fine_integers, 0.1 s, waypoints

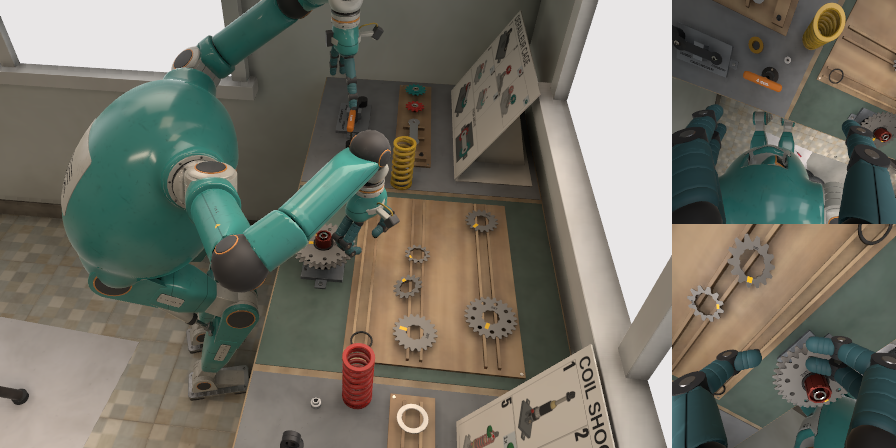R 399 -398 93, -1 0 -100, -88 -47 1, 43, tips 0 -31 129, 12 29 131, -12 29 131. L 438 -53 251, 0 0 -100, 0 -100 0, 126, tips 0 75 145, 12 -74 147, -12 -74 147. Base. Camera 162 -1197 958, 16 70 -70, 98 -22 0
39857,-39793,9270,26871,-16182,-125,4298,0,-3081,12906,1151,2921,13077,-1152,2932,13067,43766,-5323,25051,31403,16,45,12610,0,7513,14545,1152,-7407,14654,-1152,-7407,14654,0,0,0

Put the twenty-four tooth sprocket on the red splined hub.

45179,-43335,8487,21003,-23402,-22,4289,0,-3109,12918,1151,2952,13105,-1152,3005,13096,43739,-5260,25141,31411,27,7,12610,0,7513,14545,1151,-7409,14653,-1152,-7409,14653,38,-20,0
